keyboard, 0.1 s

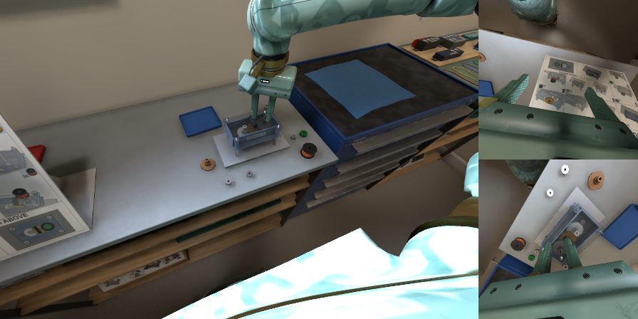R 57 308 354, 0 100 2, -96 0 28, 25. L -422 172 88, 1 100 0, -94 1 -35, 110. Base. Head -21 55. Camera 1278, 0 82 57, 100 0 0

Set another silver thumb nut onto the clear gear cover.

R> a6 f17 s20 q6
